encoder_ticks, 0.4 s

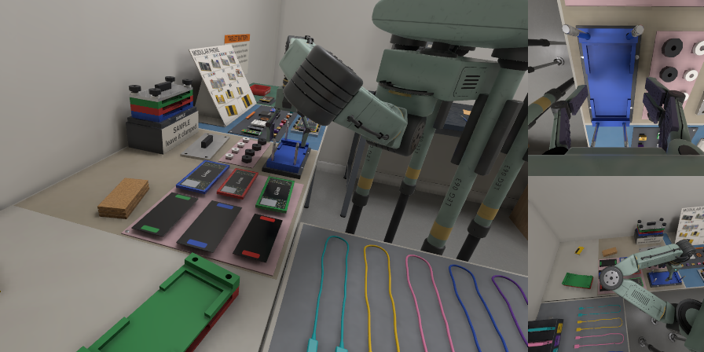R joints -21 108 66 139 -119 -90 11, 385 -233 73, 0 0 -100, 72 -69 0, 89. Torso joints 605. Base. Camera 867 466 381, -45 -76 -46, -88 47 9
1814,3280,2804,3630,689,1019,2176,89,605,0,0,2048

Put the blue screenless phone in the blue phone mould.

1746,3264,2765,3499,680,915,2344,90,606,0,0,2048
